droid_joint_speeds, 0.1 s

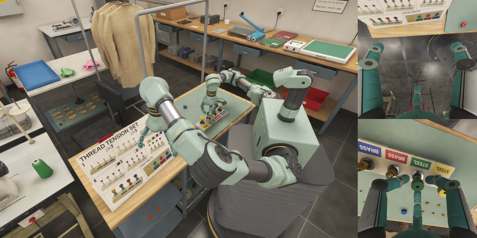R joints 78 62 -63 133 -133 134 157, 357 -287 891, 0 0 -100, 72 69 1, 39, tips 0 -28 146, 21 16 146, -24 14 146. L joints 129 32 -103 78 -108 133 -98, 503 214 1125, 0 0 -100, -9 -100 0, 142, tips 0 82 147, 71 -41 147, -71 -41 147. Torso joints 251. Base. Camera 306 666 1664, 20 -73 -66, -97 -24 -3

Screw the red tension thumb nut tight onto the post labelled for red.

[0.17, -0.01, -0.02, -0.04, 0.09, 0.09, -0.22, 0.72, 0.000, 0.000, 0.000, 0.000, 0.000, 0.000, 0.000, 0.000, 0.000, 0.00, 0.00, 0.00, 0.00, 0.00, 0.00, 0.00, 0.00, 0.000, 0.000, 0.000, 0.000, 0.000, 0.000, 0.000, 0.000, 0.000, 0.000, 0.000, 0.000, 0.00]
